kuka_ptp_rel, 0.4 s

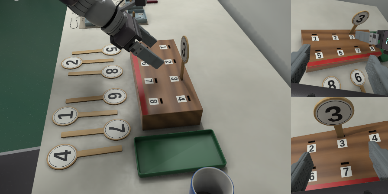R joints -10 9 98 25 -74 10 -96, 608 -129 161, 72 -4 -69, -6 -100 0, 94. L joints -1 -1 64 94 -47 -42 -148, 511 75 246, 71 -50 -50, -47 -86 19, 94. Torso joints 749. Camera 459 -718 550, 16 72 -67, 98 -21 0

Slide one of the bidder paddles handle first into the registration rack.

R: PTP_REL {A1 -0.15, A2 -1.72, A3 -0.14, A4 2.50, A5 -3.59, A6 -0.05, A7 3.75}
L: PTP_REL {A1 0.00, A2 -0.10, A3 0.05, A4 0.09, A5 0.04, A6 -0.04, A7 -0.06}
